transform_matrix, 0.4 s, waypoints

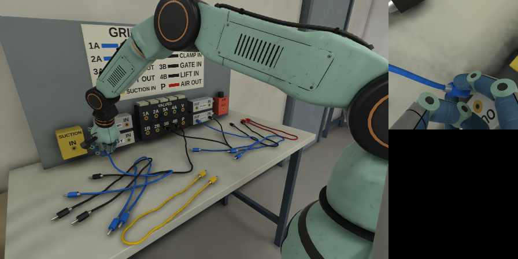R 680 224 43, 36 0 -93, 93 0 36, 19, tips 0 27 99, 12 2 142, -13 5 143. Base. Camera -57 398 413, 72 -59 -37, -63 -77 -1
matrix: 0.003 0.933 0.360 0.680 1.000 -0.001 -0.004 0.224 -0.003 0.360 -0.933 0.043; gripper: 0.019; thumb: 0.000 0.027 0.099; index: 0.012 0.002 0.142; middle: -0.013 0.005 0.143
base: 0.000 0.000 0.000

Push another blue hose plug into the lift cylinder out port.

matrix: 0.003 0.933 0.360 0.687 1.000 -0.001 -0.004 0.213 -0.004 0.360 -0.933 0.049; gripper: 0.004; index: -0.002 0.002 0.136; middle: 0.002 0.001 0.135
